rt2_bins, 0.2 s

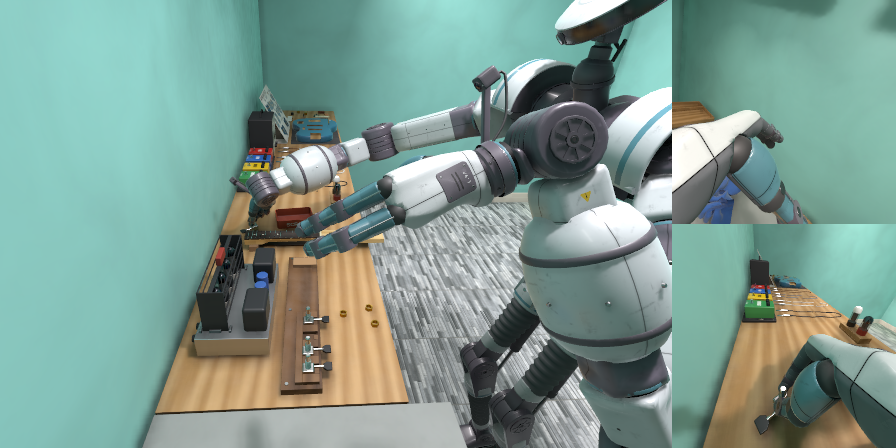R 796 -558 39, 36 -22 -91, -53 -85 -1, 1, tips 21 40 153, 25 69 154, 9 53 90. L 660 298 506, 60 -57 -56, -71 -70 -5, 119, tips 21 14 152, 30 -130 154, 6 -130 154. Base. Camera 764 724 738, -18 -85 -49, -98 19 3

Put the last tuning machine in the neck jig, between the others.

0 128 128 140 128 128 128 255 128 128 128 128 128 128 128 128 125 128 128 128 128 128 128 0 128 128 128 128 128 128 128 128 128 128 128 128
